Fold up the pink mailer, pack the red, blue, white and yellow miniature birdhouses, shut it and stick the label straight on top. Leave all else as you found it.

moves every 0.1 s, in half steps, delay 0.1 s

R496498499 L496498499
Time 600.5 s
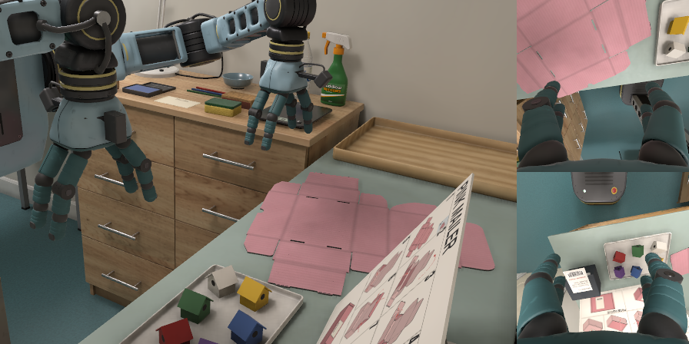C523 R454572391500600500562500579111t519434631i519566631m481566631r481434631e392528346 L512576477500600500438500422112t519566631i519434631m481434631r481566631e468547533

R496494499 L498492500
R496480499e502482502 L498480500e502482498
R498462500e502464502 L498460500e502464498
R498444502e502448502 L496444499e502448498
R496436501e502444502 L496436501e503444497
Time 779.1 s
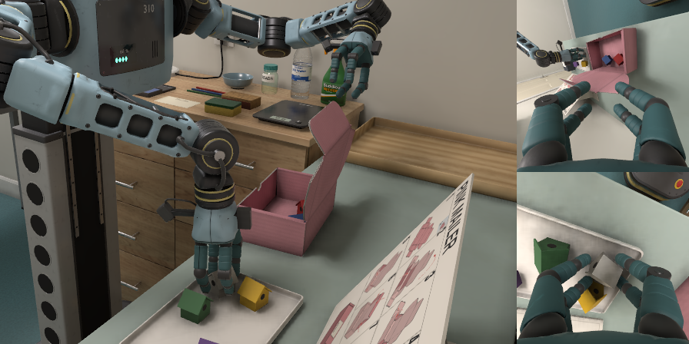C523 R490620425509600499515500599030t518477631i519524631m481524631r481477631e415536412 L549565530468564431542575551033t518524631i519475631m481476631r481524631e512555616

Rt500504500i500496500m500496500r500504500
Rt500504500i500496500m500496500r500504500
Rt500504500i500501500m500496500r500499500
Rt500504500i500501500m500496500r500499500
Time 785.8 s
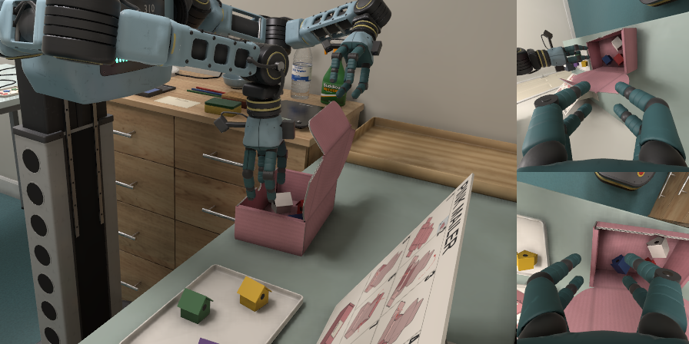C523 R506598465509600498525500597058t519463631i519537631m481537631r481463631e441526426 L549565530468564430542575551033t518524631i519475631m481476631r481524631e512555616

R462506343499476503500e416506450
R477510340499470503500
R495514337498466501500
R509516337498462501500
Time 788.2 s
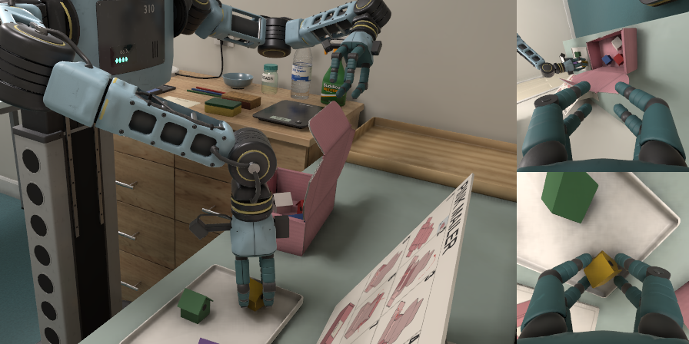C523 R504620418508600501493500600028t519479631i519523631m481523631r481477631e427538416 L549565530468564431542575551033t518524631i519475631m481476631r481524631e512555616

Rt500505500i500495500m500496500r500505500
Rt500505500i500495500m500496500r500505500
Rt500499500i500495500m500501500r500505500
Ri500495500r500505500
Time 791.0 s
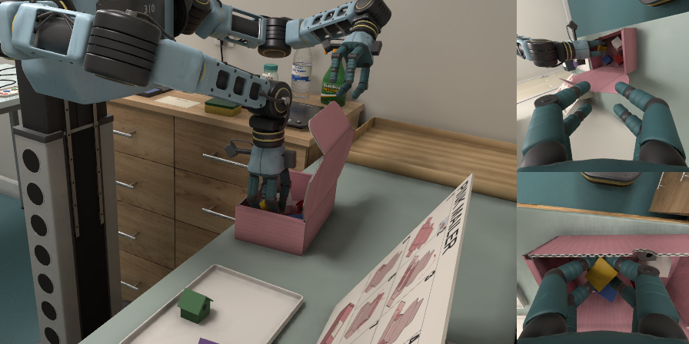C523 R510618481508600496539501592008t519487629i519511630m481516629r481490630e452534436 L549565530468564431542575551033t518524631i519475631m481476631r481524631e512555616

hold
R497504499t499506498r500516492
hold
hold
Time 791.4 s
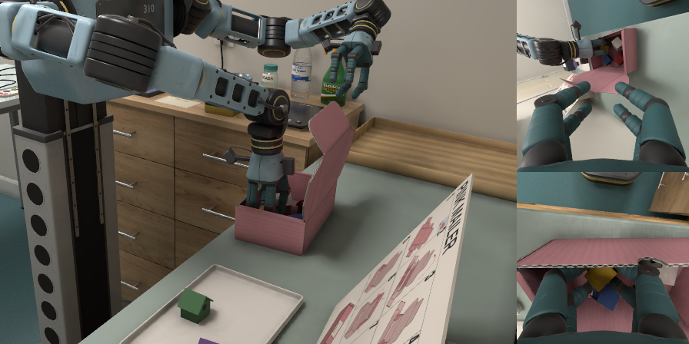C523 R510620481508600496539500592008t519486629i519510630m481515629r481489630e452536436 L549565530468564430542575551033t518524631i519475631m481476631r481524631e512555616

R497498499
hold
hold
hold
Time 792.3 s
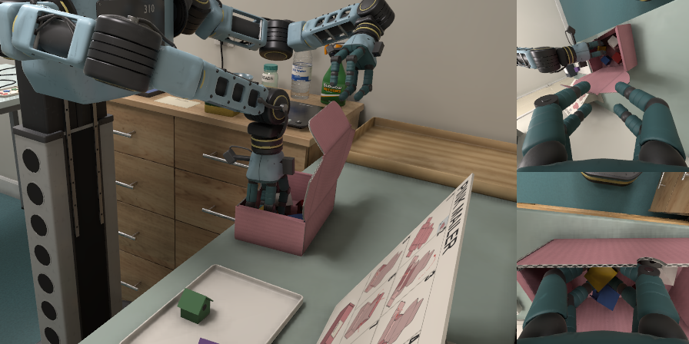C523 R510620481508600496539500592009t519486629i519511630m481516629r481488630e452536436 L550567528466566433556572541033t518524631i519475631m481476631r481524631e514556612

R499420498t500490501i500512500m500510501r500487500 L509518477487548458500
R497386495502496499500t500491501i500514500m500511501r500486500 L509518477488548457500
R493376486503490498500t500494501m500506501r500489500e474444476 L508518476488548457500
R488392460509472496500t500498501i500505501r500496500e449456452 L508518476488548457500
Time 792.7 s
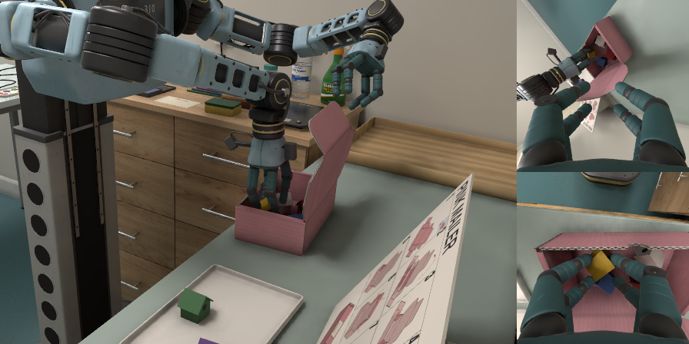C523 R510610480509600496538500592028t519477630i519521630m481524630r481478631e450532434 L552570524463569438580558516033t518524631i519475631m481476631r481524631e517558605

R483416435516454492500m500499501e428474435 L508518476488548460500
R480438412520440491500 L508518476487548458500
R480448405524434489500r500501500 L509518474488548457500
R481454404523432487500 L509518477488548457500
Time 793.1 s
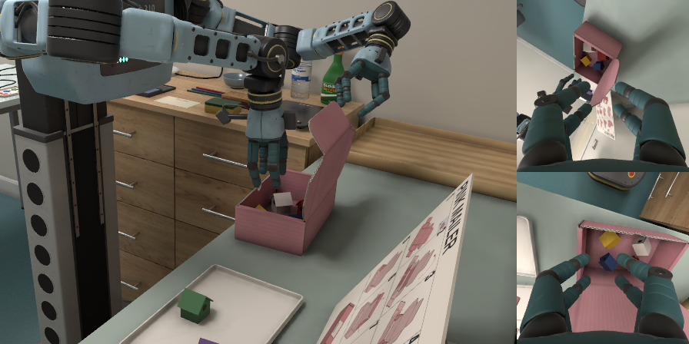C523 R508593470513599508513490599035t519475631i519526631m481525631r481474631e436526422 L554574520463574443593535484033t518524631i519475631m481476631r481524631e519558597

R486456411522432486500 L510516479488546460500
R497462420519434482500 L506512487491532472500
R509464431518436481500 L502506492
R521470442518438476500e488516493
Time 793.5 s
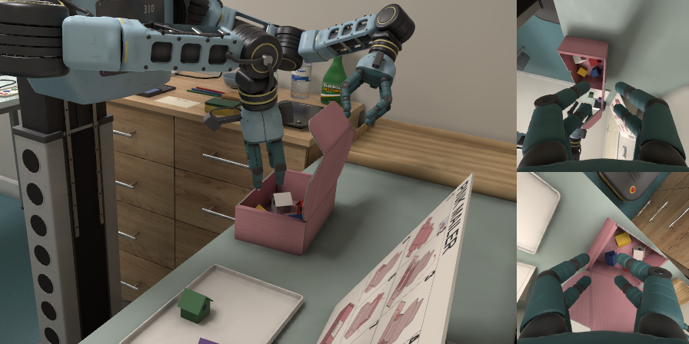C523 R506587457514596524478479595035t519475631i519526631m481525631r481474631e427529416 L556576517465577447591515462033t518524631i519475631m481476631r481524631e520558594

R530472451518440473500m500501500
R539476457516442470500
R542478462518442469500
R546480464517444467500
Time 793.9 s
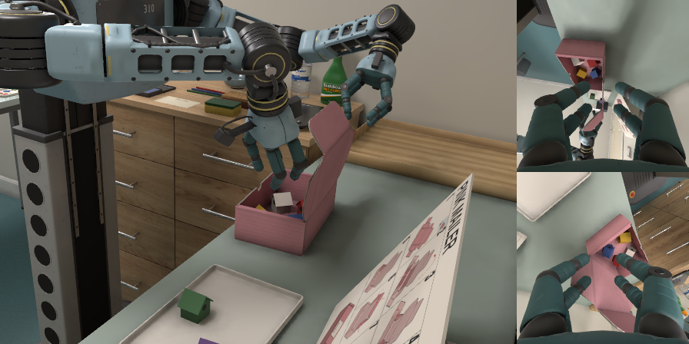C523 R512581448516590541440476576035t519475631i519526631m481525631r481474631e427533416 L556577516466578447591513460033t518524631i519475631m481476631r481524631e520558594

R547480466517444467500
R550480467517444467500
R546482469515446468500
R532488479512462478500
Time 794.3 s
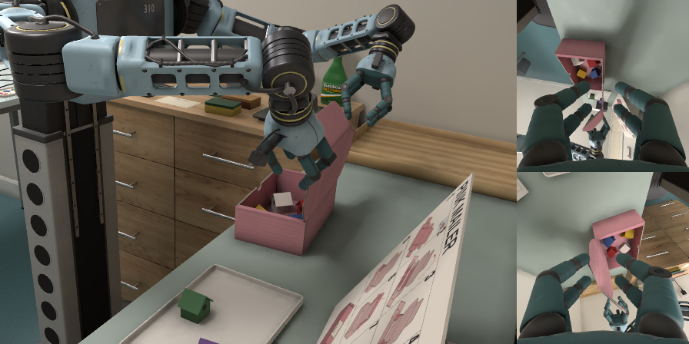C523 R520578442516581556415482550035t519475631i519526631m481526631r481474631e437537422 L556577516466578447591513460033t518524631i519475631m481476631r481524631e520558594

hold
hold
hold
hold
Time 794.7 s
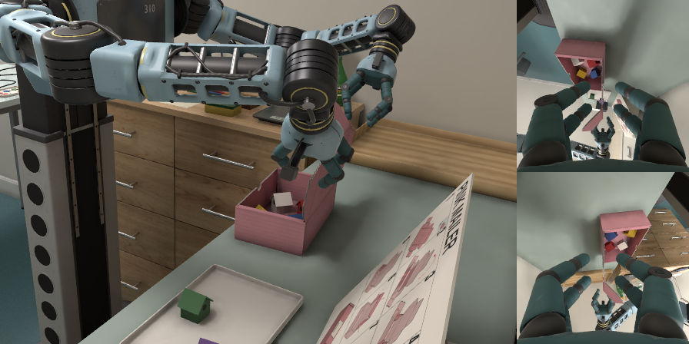C523 R524577440514578561409487538035t519475631i519526631m481526631r481474631e441537425 L556577517466578447591513460033t518524631i519475631m481476631r481524631e520558594

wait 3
R497498502 L498500501
hold
hold
R497500502 L498498501
hold
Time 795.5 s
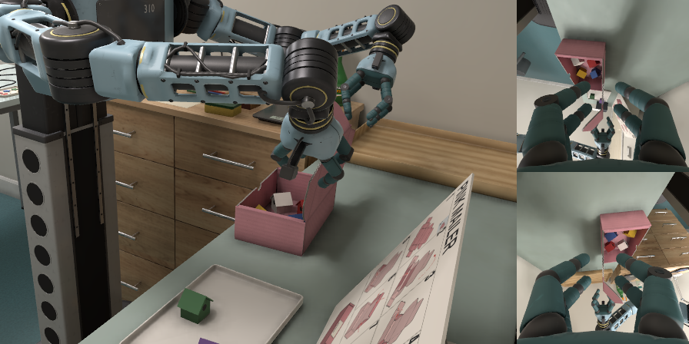C523 R524577440515578561409487539035t519475631i519526631m481526631r481474631e441537424 L556577517466578447591513460033t518524631i519475631m481476631r481524631e520558594

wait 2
R477506513493520512500t500491500i500508500m500508500r500491500
R457512526487542523500e442486457
R442518536481560532500
R436520541480564535500m500504500
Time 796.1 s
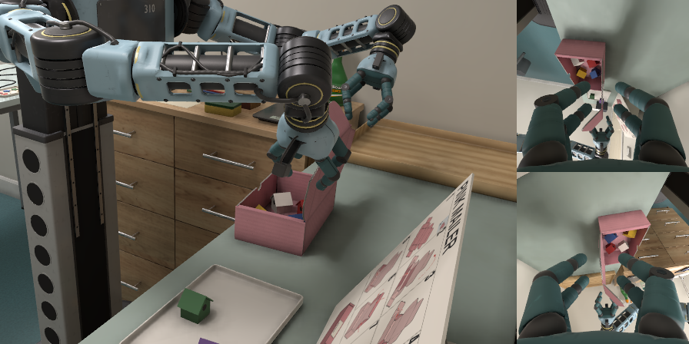C523 R520578442516582555416483551048t519468631i519532631m481531631r481468631e433536419 L557577517466578447591513460033t518524631i519475631m481476631r481524631e520558594

R437522542480566535500r500499500
R441522545480566535500 L498500501
R450524548479566533500
R459524554478564532500e502468503
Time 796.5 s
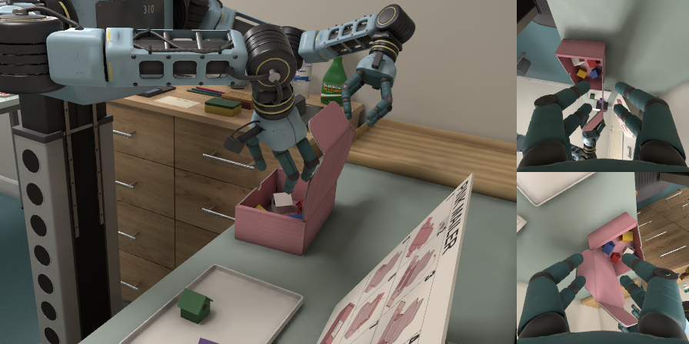C523 R512582448517590540441477578051t519466631i519533631m481534631r481466631e426533415 L556577517466578447591513460033t518524631i519475631m481476631r481524631e520558593

R469528562476564528500
R481532568473562525500
R494536577470562523500
R504538582467562520500
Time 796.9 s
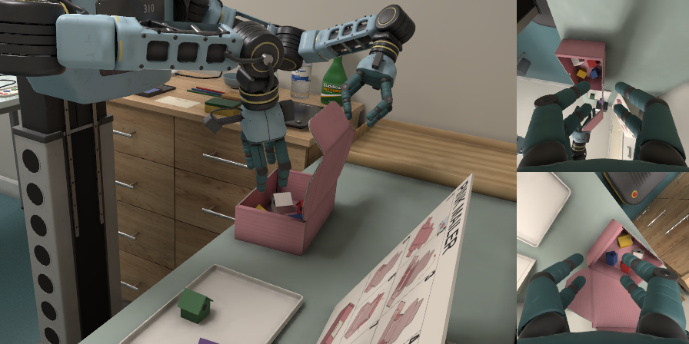C523 R506587457513597521478482596051t519466631i519534631m481534631r481466631e428528417 L556577517466578447591513460033t518524631i519475631m481476631r481524631e520558593

R509538585466562518500
R513540588465560516500e600482587
R513540588465560516500
R512538583467556515500
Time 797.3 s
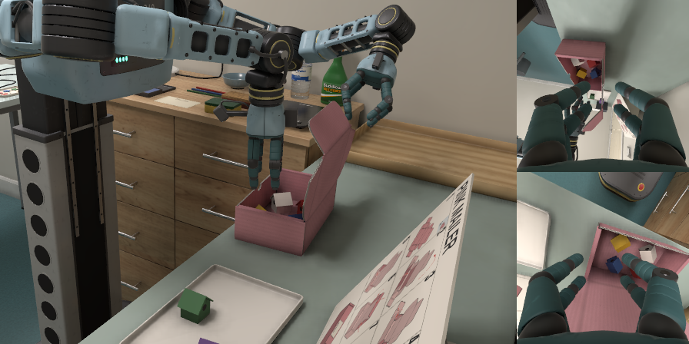C523 R508595472503600496518503598051t519466631i519534631m481534631r481466631e447524432 L556577517466578447591513460033t518524631i519475631m481476631r481524631e520558593

R507526560476540511500
R502512532486522504500
R497504509496508501500
hold
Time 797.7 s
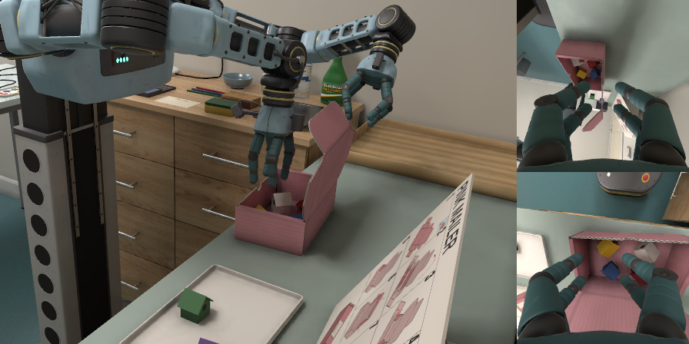C523 R509599481495598483538518591051t519466631i519534631m481534631r481466631e455525442 L557577517466578447591513460033t518524631i519475631m481476631r481524631e520558593

hold
hold
hold
hold
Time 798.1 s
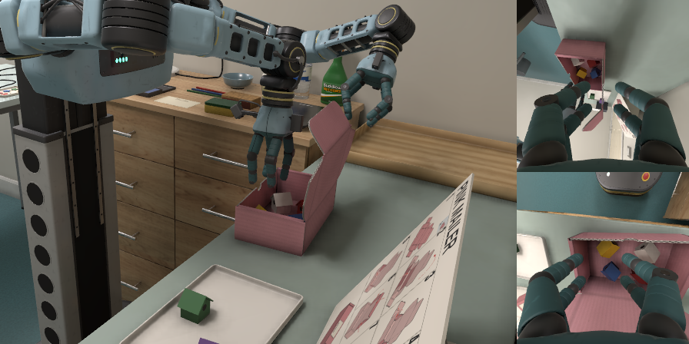C523 R509599481495598483539518590051t519466631i519534631m481534631r481466631e455525442 L556577517466578447591513460033t518524631i519475631m481476631r481524631e520558593

R498498497
hold
hold
hold
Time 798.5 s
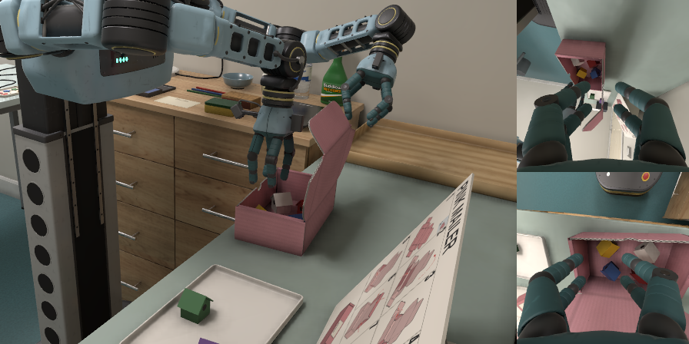C523 R509599481495598483539518591051t519466631i519534631m481534631r481466631e455525442 L556577517466578447591513460033t518524631i519475631m481476631r481524631e520558593

R499534498t500505500i500495500m500495500r500505500
R496566498
R496588498t500505500i500495500m500495500e512542511
R496584498t500505500i500495500m500495500r500505500
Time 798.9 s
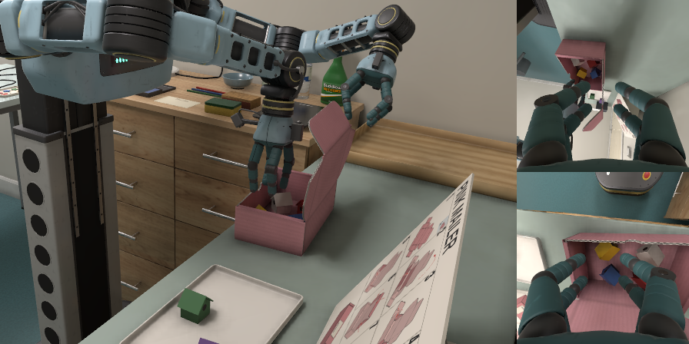C523 R509605481495598483539518591044t519470631i519530631m481531631r481469631e456527442 L556577517466578447591513460033t518524631i519475631m481476631r481524631e520558593

R495578496t500505500i500495500m500495500r500505500
R495568496t500505500i500495500m500495500
R496548498t500505500i500495500m500495500r500505500
Rt500505500i500495500m500495500r500505500
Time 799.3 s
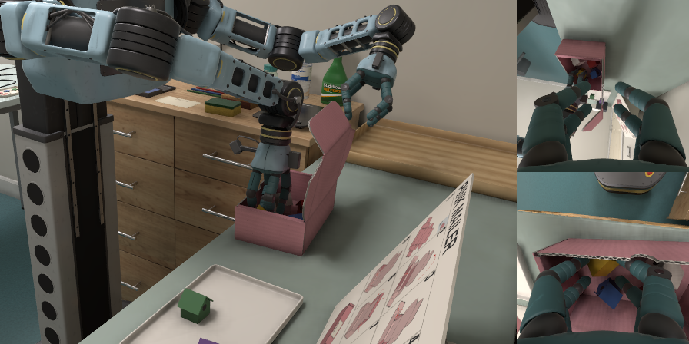C523 R509618480495598483539518590033t519476631i519525631m481526631r481474631e457534444 L556577517466578447591513460033t518524631i519475631m481476631r481524631e520558593

Rt500505500i500495500m500495500
Rt500499500i500495500m500495500r500505500
Ri500495500m500495500r500504500
Ri500495500m500495500r500504500
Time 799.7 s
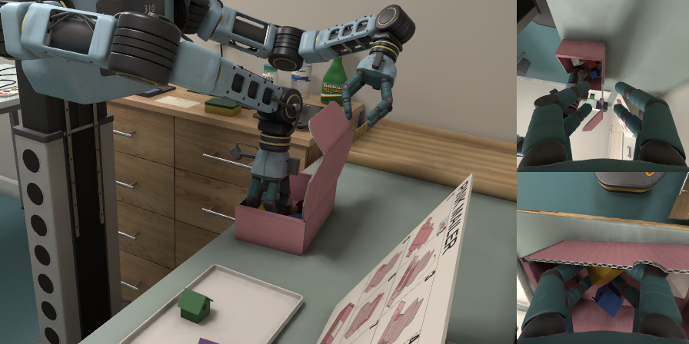C523 R509620480495598483539518591024t519478631i519519631m481519631r481480631e457536444 L556577517466578447591513460033t518524631i519475631m481476631r481524631e520558593

Ri500495500m500495500r500504500
Ri500495500m500495500r500504500
Ri500495500m500495500r500504500
Ri500494500m500494500r500504500
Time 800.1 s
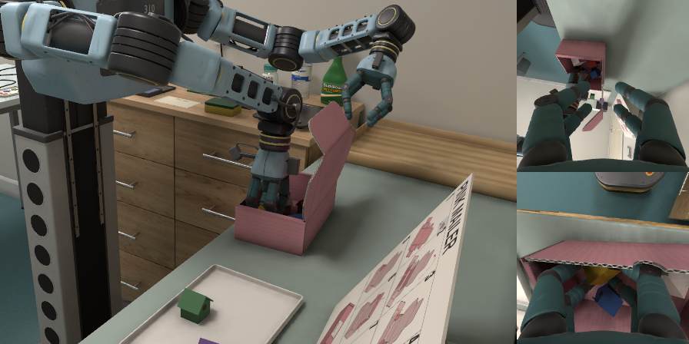C523 R509620480495598483539518591022t519477631i519514631m481515631r481484631e457536444 L556577517466578447591513460033t518524631i519475631m481476631r481524631e520558593

Ri500499500m500499500r500502500
Rt500505499i500494498m500494498r500506498
Rt500509497i500489494m500489494r500512495
Rt500512496i500484492m500484492r500516493
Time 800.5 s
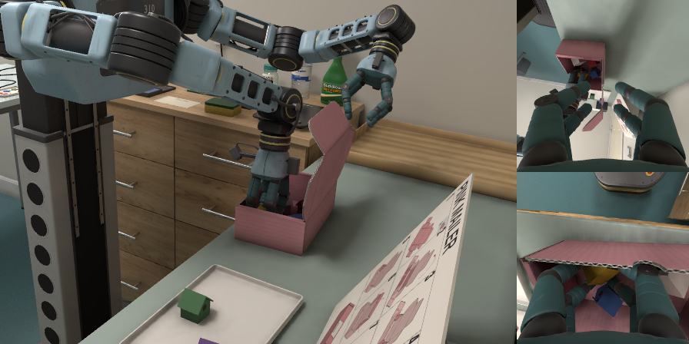C523 R509620480495598483539518591018t519478631i519512631m481512631r481485631e457536444 L556577517466578447591513460033t518524631i519475631m481476631r481524631e520558593

Rt500509497
R497500499m500489495
R499500498
R502500499
R503498498
R506498498
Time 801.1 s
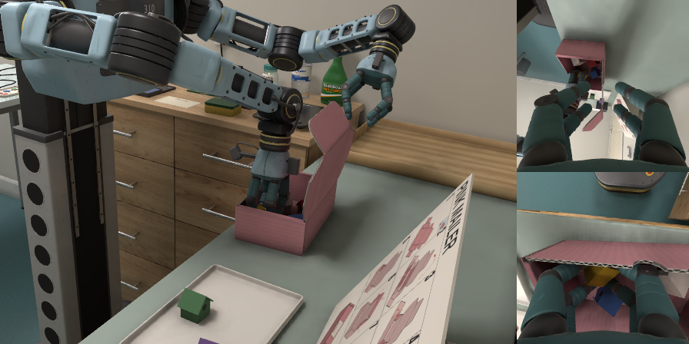C523 R509620480495598483539518591013t519481630i519510630m481509629r481488630e457536444 L556577517466578447591513460033t518524631i519475631m481476631r481524631e520558593

R505498497
hold
hold
hold
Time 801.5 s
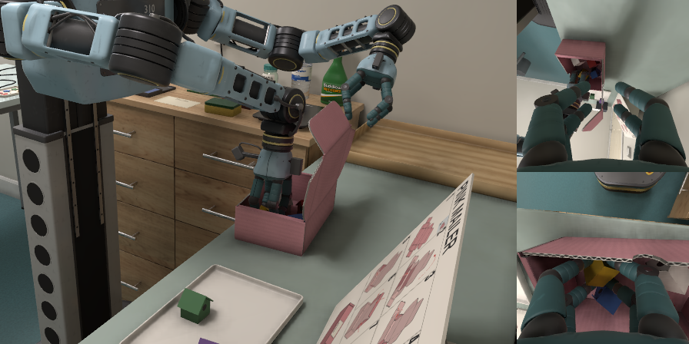C523 R510620480495598483538518591013t519481630i519510630m481509629r481488630e458536445 L556577517466578447591513460033t518524631i519475631m481476631r481524631e520558593

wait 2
Rt500504499i500493497m500495498r500507497
R499498498503500501500t500499500i500499500m500499500r500499500
Rt500498500i500502500m500502500r500498500
R497494499t500496500i500504500m500504500r500496500
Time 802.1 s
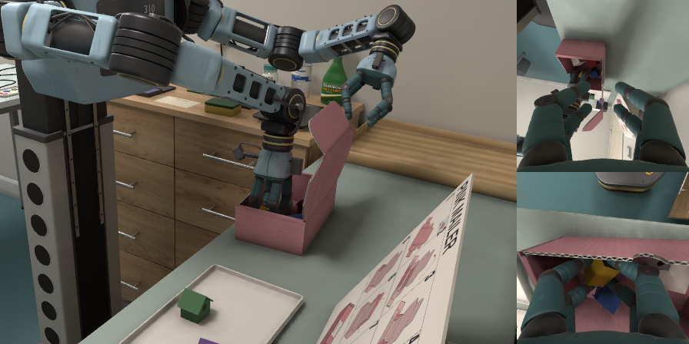C523 R510620480495599484539517591015t519480630i519511631m481510630r481486630e458536445 L556577517466578447591513460033t518524631i519475631m481476631r481524631e520558593

R497472499t500489500i500517500m500517500r500487500
R498444501t500483501i500524500m500524501r500479500
R498422501t499490501i500519500m500519501r500483501e497460495
R498412501t499497501i500510500r500491501e495452496
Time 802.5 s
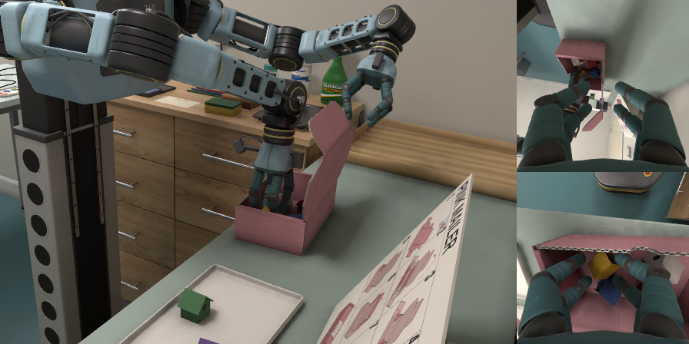C523 R511615480495599484538517591045t519467630i519528631m481526631r481472631e457534444 L556577517466578447591513460033t518524631i519475631m481476631r481524631e520558593

R498412501i500502500
R498416501m500501500
R497440502
hold
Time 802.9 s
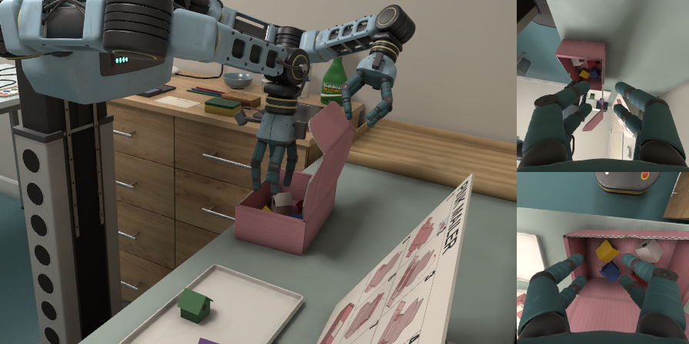C523 R511600480495599484539516591050t518467631i519533631m481533631r481467631e456526442 L556577517466578447591513460033t518524631i519475631m481476631r481524631e520558593

hold
hold
hold
R489486469510480493500t500505500i500495500m500495500r500505500
R479472437523460487500
